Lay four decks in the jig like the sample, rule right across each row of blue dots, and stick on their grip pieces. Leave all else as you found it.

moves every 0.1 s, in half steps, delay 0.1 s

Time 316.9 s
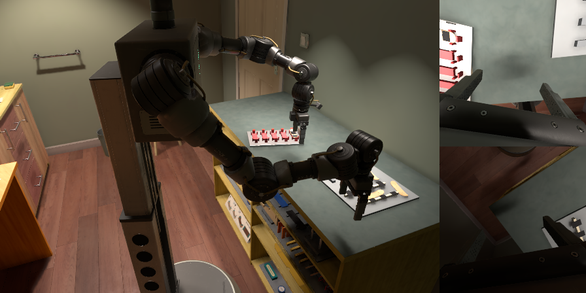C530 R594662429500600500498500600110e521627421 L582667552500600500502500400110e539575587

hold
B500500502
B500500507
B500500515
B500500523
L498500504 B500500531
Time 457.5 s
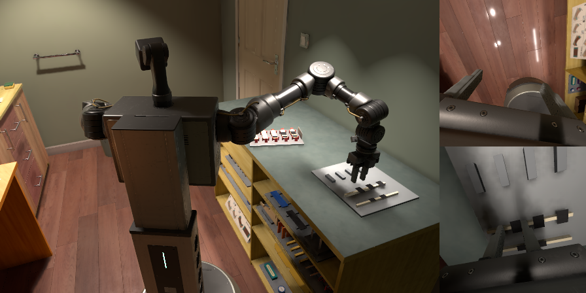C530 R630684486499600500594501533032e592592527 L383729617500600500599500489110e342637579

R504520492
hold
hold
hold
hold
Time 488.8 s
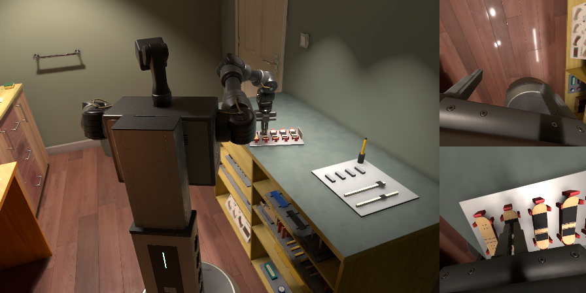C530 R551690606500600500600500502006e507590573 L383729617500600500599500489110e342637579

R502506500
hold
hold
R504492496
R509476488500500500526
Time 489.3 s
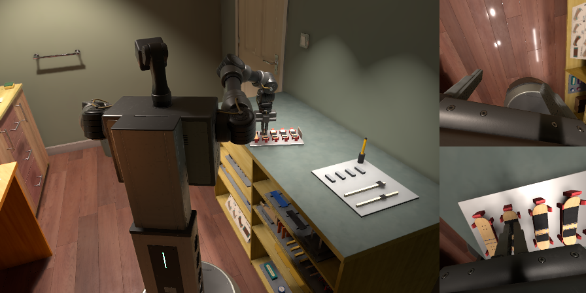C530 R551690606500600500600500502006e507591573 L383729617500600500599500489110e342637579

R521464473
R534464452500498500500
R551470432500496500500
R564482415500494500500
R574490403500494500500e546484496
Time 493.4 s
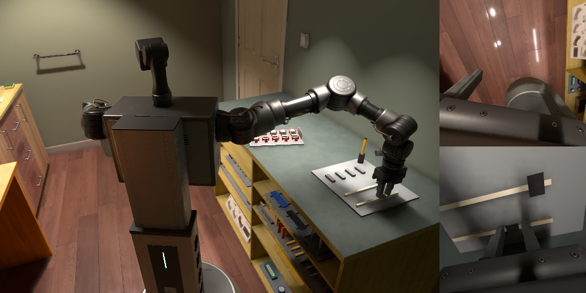C530 R649691475500600500594500534032e602598508 L383729617500600500599500489110e342637579

hold
R500502500
R500502500500500500490
hold
hold
hold
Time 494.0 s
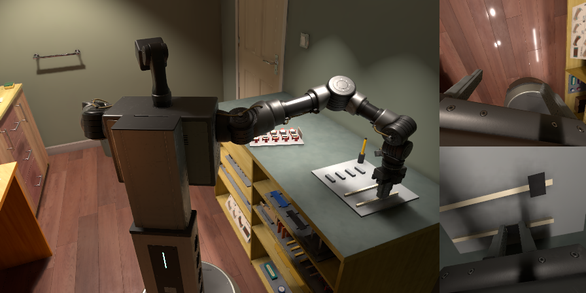C530 R648692475500600500594500534023e602598508 L383729617500600500599500489110e342637579

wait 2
R500500500
R500496500
R498480502
R492466508
R481458519
R469460531500502500500
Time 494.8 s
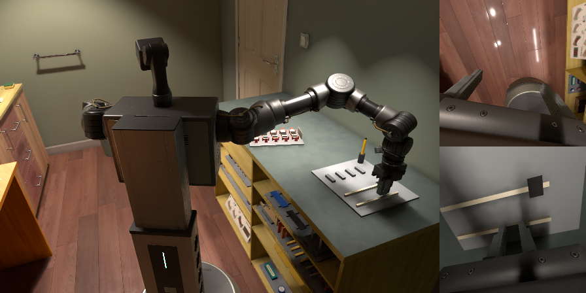C530 R648687476500600500594500534023e601596509 L383729617500600500599500489110e342637579

R458466548
R445474563500504500500
R431482575500506500500e448472586
R420490586500506502500e438474593
R414494592500506502500e430480595
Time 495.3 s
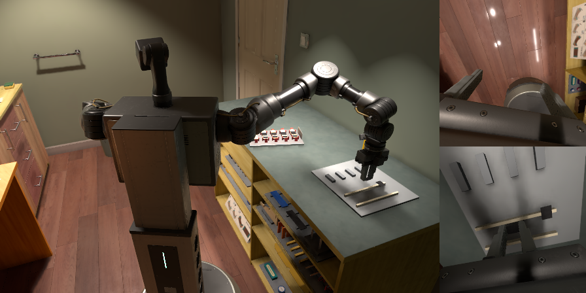C530 R634680491501600500595499531023e592589526 L383729617500600500599500489110e342638579

R414498596500506502500e424488593
R414500596500508502500e416486588
R412498596500508500500
R412496596500508500500
R412496596500508502500
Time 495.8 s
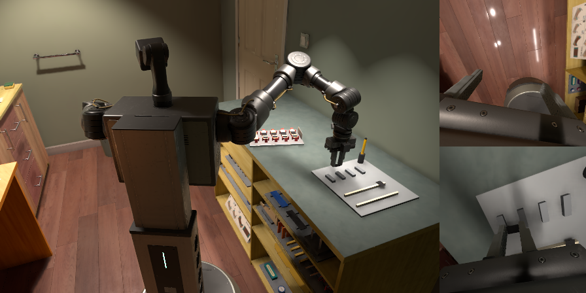C530 R612680515501600500597499525023e572585549 L383729617500600500599500489110e342638579

R414498594500510502500
R412498594500508502500
R412498596500508500500
R412498596500508500500
R412498596500510500500e387492529
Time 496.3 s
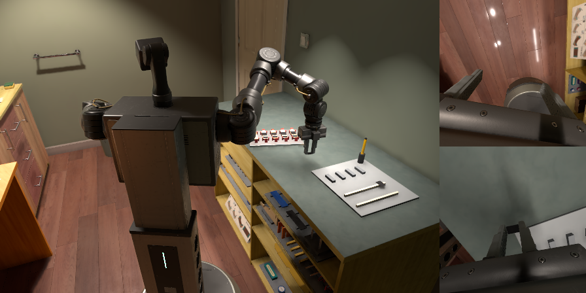C530 R590679540500600500598500518023e545584565 L383729617500600500599500489110e342637579

R414498594500510502500
R414496596502508500500
R414498594502508500500
R412498596500508500500
R414498596500508502500
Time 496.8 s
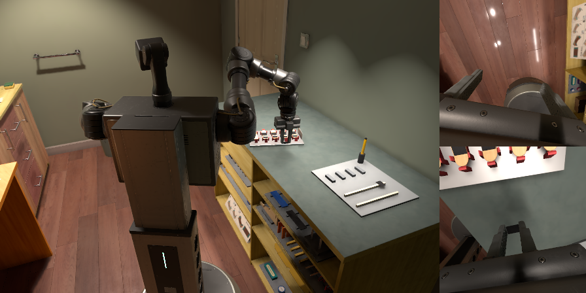C530 R568679564500600500600500510023e516583571 L383729617500600500599500489110e342637579

R414498596500506500500
R414498594502506500500e427498489
R420504588502506500500
R427510579502506502500
R441522565500504500500
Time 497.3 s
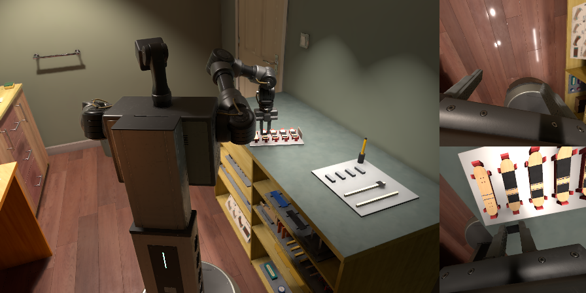C530 R547679588501600500600499504023e495584570 L383729617500600500599500489110e342638579

R454530550500504500500
R473534531
R485532517
R494522506
hold
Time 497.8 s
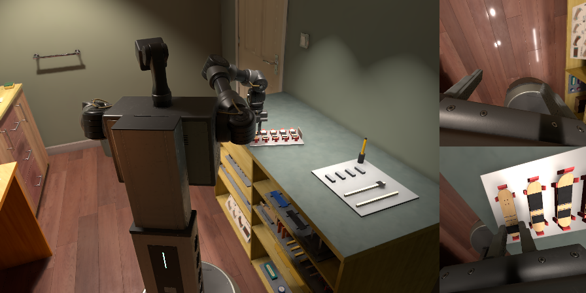C530 R538687597500600500600500502023e490590570 L383729617500600500599500489110e342638579

hold
hold
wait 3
R500506498
R500512498
R500514500
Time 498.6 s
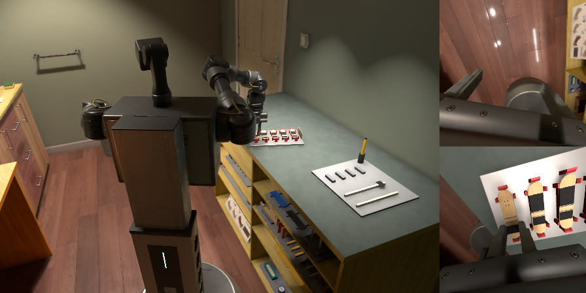C530 R538688597500600500600500502023e490590571 L383729617500600500599500489110e342638579

R500512500
R500510500
hold
R500502500
R500502500500500500507
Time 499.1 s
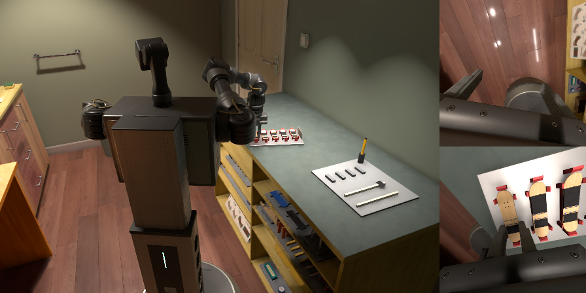C530 R538690597500600500600500502023e490592571 L383729617500600500599500489110e342638579

hold
hold
hold
hold
R500496500
R500492500
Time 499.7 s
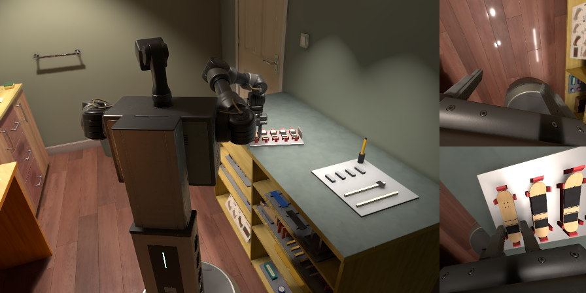C530 R538690597500600500600500502030e490592571 L383729617500600500599500489110e342638579

R500492500
R500494498
hold
R502500500500500500477
hold
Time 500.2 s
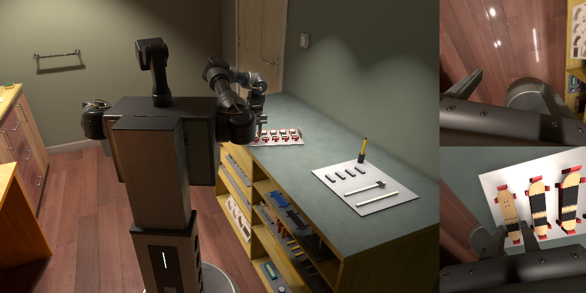C530 R538689597500600500600500502030e490592571 L383729617500600500599500489110e342638579

R500500500
hold
hold
hold
R500502500
R500504500
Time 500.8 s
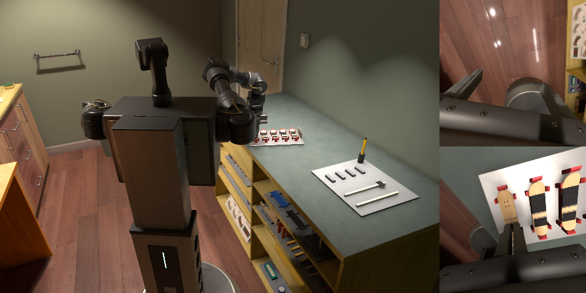C530 R538689597500600500600500502005e490592571 L383729617500600500599500489110e342638579

R500508500
R500508500
R500506500
hold
hold
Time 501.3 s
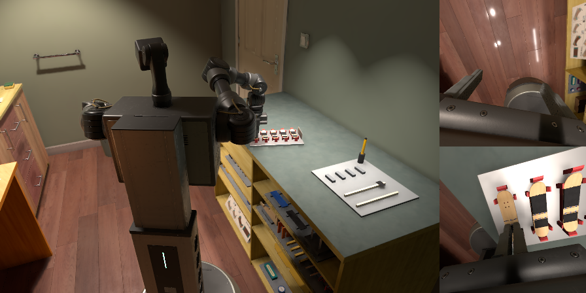C530 R538690597500600500600500502005e490592571 L383729617500600500599500489110e342637579

R506490496
R512476489500500500527
R525466479
R538466464500498500500e522470497
R558472447500496500500
R575480435500496502500
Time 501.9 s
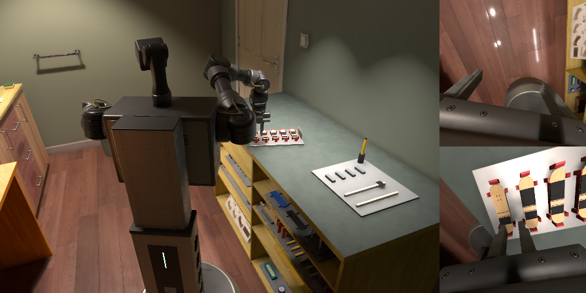C530 R543685593500600500600500503029e492588571 L383729617500600500599500489110e342637579

R587490424500494502500
R596494418500492500500
R598498416500492498500
R596498416498494500500e594496502
R598498414498492500500e604496495
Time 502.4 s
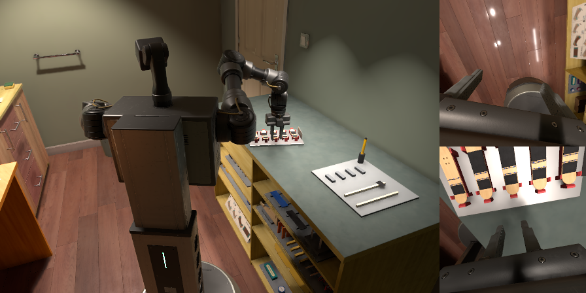C530 R567682572500600501600500509032e514586572 L383729617500600500599500489110e342637579

R598498414500492500500
R598500414500492500500
R596498416500492500500
R596498416500490498500
R596498416500490498500
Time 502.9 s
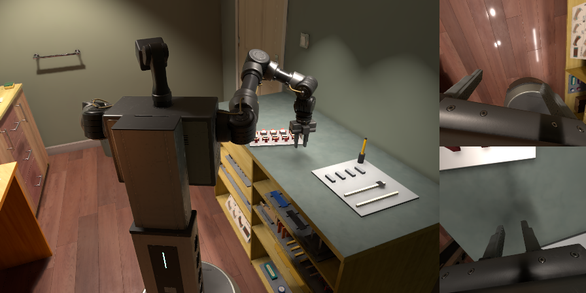C530 R591681551499600500599501516032e542586567 L383729617500600500599500489110e342637579

R598498416500490500500
R598498414498492500500e610504445
R598498414500492500500e603502439
R594498416500492498500e597504434
R596498416500492498500
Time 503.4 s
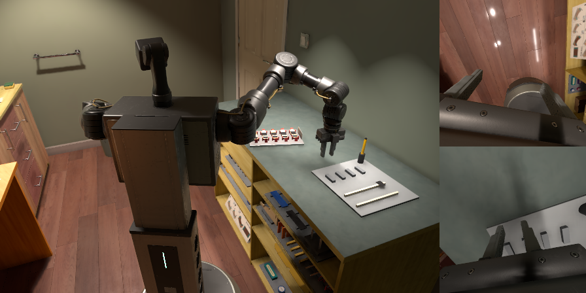C530 R616681529499600500597501524032e569588553 L383729617500600500599500489110e342637579

R596498418500492498500
R596498416500492500500
R596500416500492500500
R592504418500494498500
R585508424500494498500
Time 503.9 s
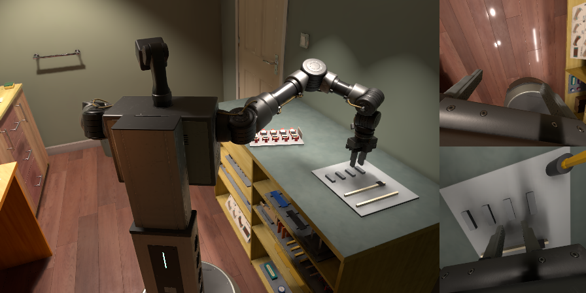C530 R640681507499600500595501531032e591591530 L383729617500600500599500489110e342637579

R571516437
R556524451
R537530468500498498500
R519528485
R508518496
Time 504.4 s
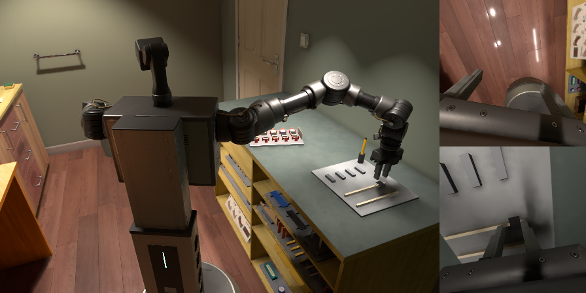C530 R655685494500600500594500533032e599596515 L383729617500600500599500489110e342637579

R502506500
hold
hold
hold
R500508500
R498514500500498500500
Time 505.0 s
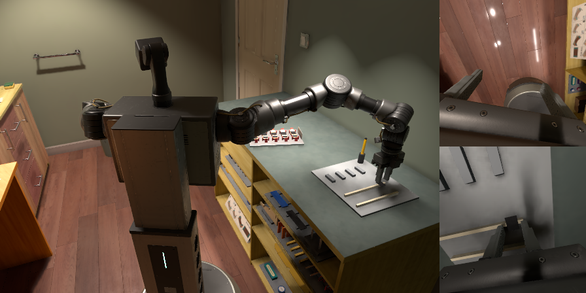C530 R656688494500600500594500534032e600598514 L383729617500600500599500489110e342637579

R498518500
R498516500
R500510500
R500506500
R500504500
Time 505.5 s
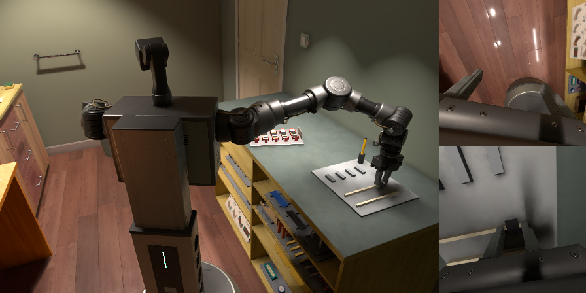C530 R655691494500600500594500534032e601601514 L383729617500600500599500489110e342637579

R500504500
R500502500500500500490
hold
hold
hold
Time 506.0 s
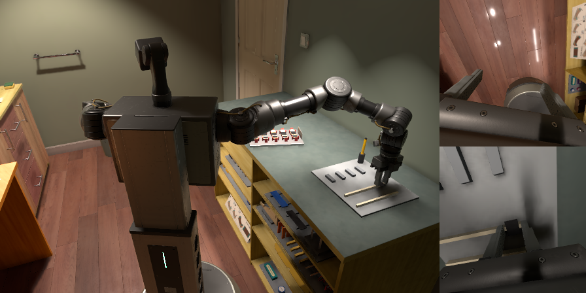C530 R655692494500600500594500534028e601601514 L383729617500600500599500489110e342637579

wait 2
R500500498
R500496500
R496480502
R490464508
R479456521
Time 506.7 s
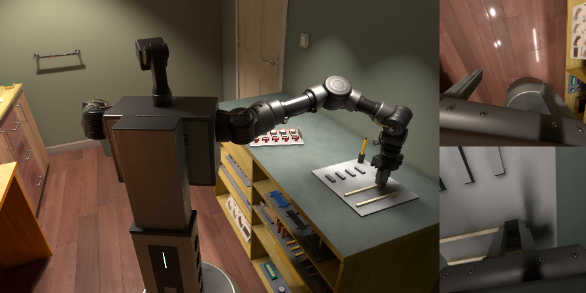C530 R655688494500600500594500534024e600598515 L383729617500600500599500489110e342637579

R463458534500502500500
R448466550500504500500
R433474565500504502500
R417484578500506502500e434472593
R406492588500506500500e420474600
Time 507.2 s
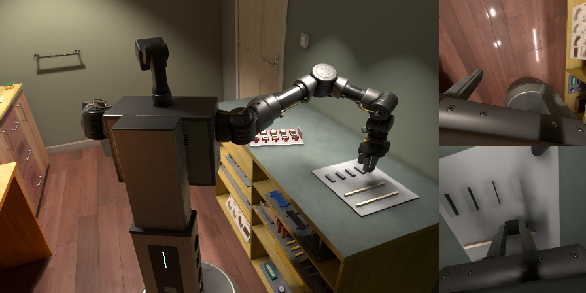C530 R643681506500600500595500532024e592593528 L383729617500600500599500489110e342637579

R400496593500508500500
R398498595500508502500
R400498593500508502500
R400498593500508502500
R400496593500510500500
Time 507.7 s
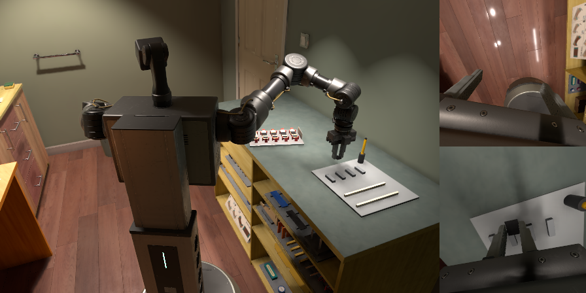C530 R618680529500600500597500526024e570588552 L383729617500600500599500489110e342637579

R400496595500510500500
R400496595500510500500
R402498592500508502500
R402498592500508502500e391486531
R402498592500510502500
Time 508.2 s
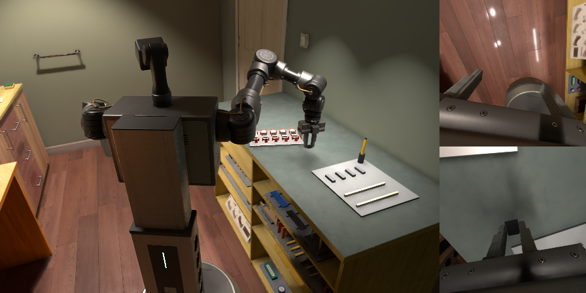C530 R593679553500600500598500518024e542586567 L383729617500600500599500489110e342637579

R400496593500510500500
R400498593500508500500
R400498595500508500500
R400498595500508502500
R402498592502508502500e420492494
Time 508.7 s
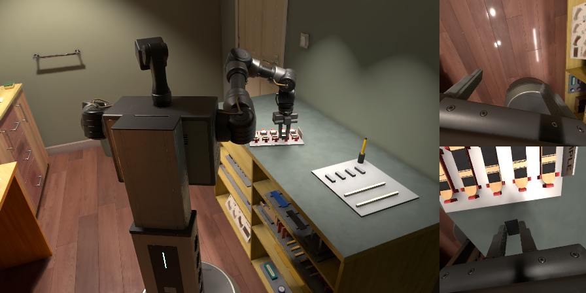C530 R565679580500600499600500509024e510584572 L383729617500600500599500489110e343637579

R404498590502508500500
R408502588500506500500
R413508580500506500500
R429520567
R446530550502504500500
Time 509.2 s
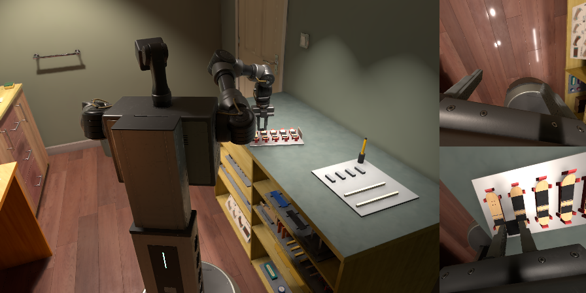C530 R544680599500600500600500504024e497585570 L383729617500600500599500489110e342637579

R465536534
R483534517
R494522506
hold
hold
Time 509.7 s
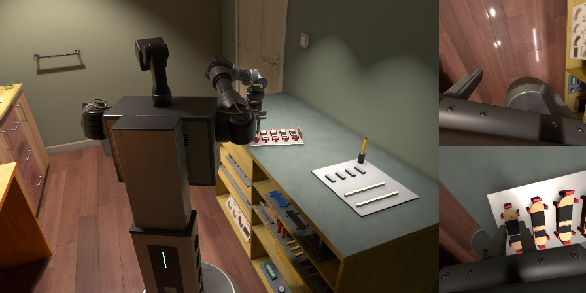C530 R538687606500600500600500503024e494590571 L383729617500600500599500489110e342637579

hold
hold
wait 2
R500506500
R498514500
R498516498
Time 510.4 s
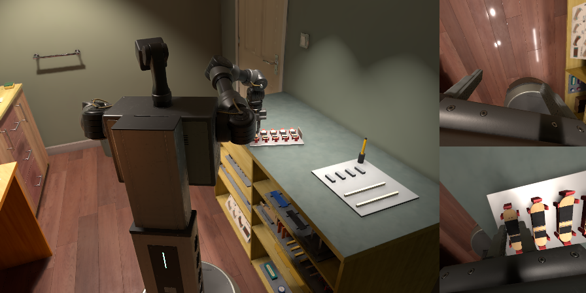C530 R538688606500600500600500503024e494591572 L383729617500600500599500489110e342637579

R500512500
R502508500
R500506500
hold
R500502500500502500506
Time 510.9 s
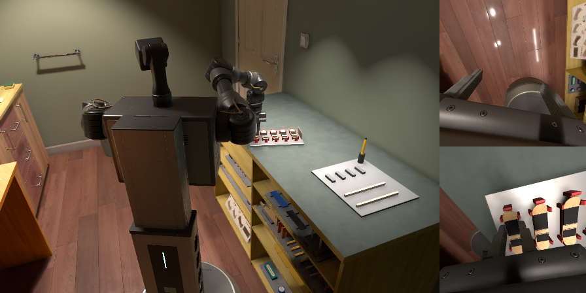C530 R538690606500600500600500503024e494593572 L383729617500600500599500489110e342637579

hold
hold
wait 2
R500496500
R500492500
hold
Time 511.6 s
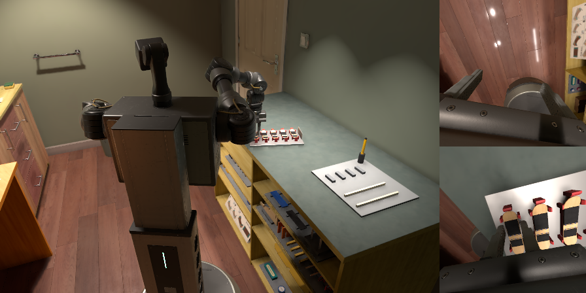C530 R538690606500600500600500502030e494592572 L383729617500600500599500489110e342637579

R500496498
hold
R500498500500500500478
hold
hold
hold
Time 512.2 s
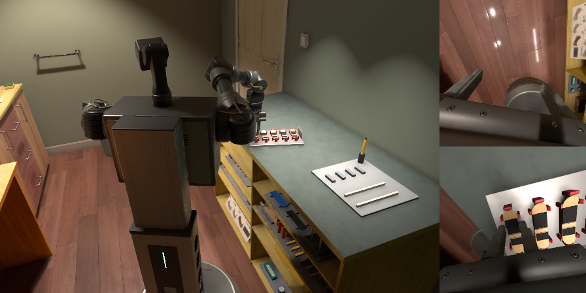C530 R538689606500600500600500502020e494592572 L383729617500600500599500489110e342637579

hold
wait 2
R500504500
R500508500
R500510500
R502508500
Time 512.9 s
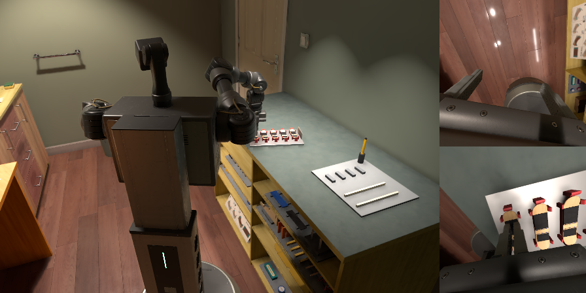C530 R538690606500600500600500502006e494593572 L383729617500600500599500489110e342637579

hold
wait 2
R502494498
R504476498500500500540
R508448500500498500540e506458490
R514426497500498500540e511446487
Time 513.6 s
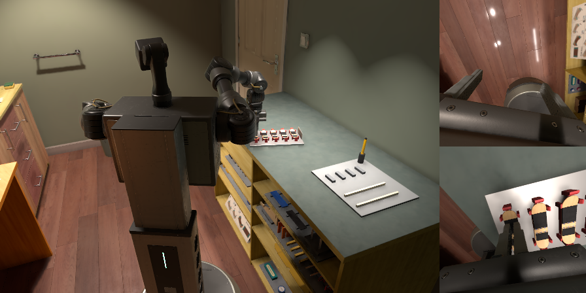C530 R539687605500600500600500502010e494589571 L383729617500600500599500489110e342638579

R526416497500500500540
R536418494500500500540
R544424496500500502540
R548432496500500500530
R538448496
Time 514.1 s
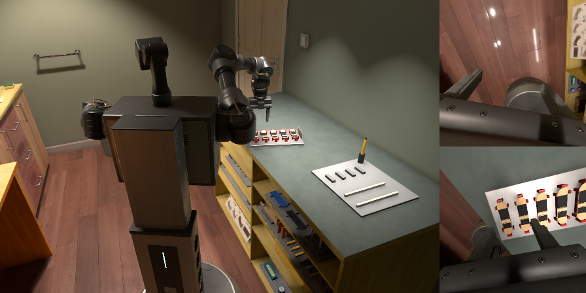C530 R547667605500600500600500502082e501577568 L383729617500600500599500489110e343637579

R526466497
R512484497
R504496500
R500500500
hold
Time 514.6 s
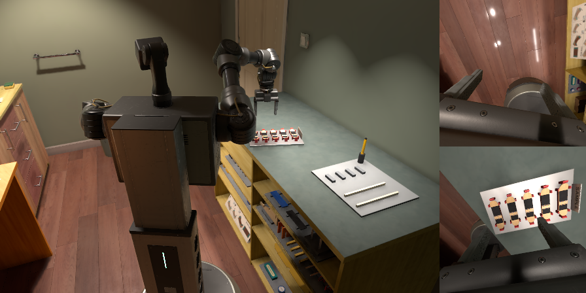C530 R551661604500600500600500502090e503574567 L383729617500600500599500489110e343637579

hold
hold
hold
hold
hold
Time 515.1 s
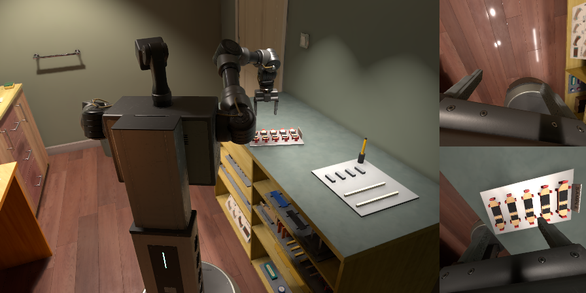C530 R551661604500600500600500502090e503574567 L383729617500600500599500489110e343637579

hold
hold
hold
hold
hold
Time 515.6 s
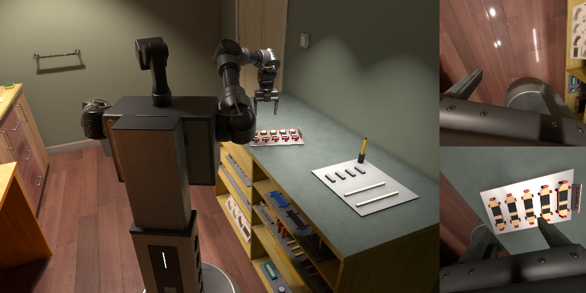C530 R551661604500600500600500502090e503574567 L383729617500600500599500489110e343637579

done
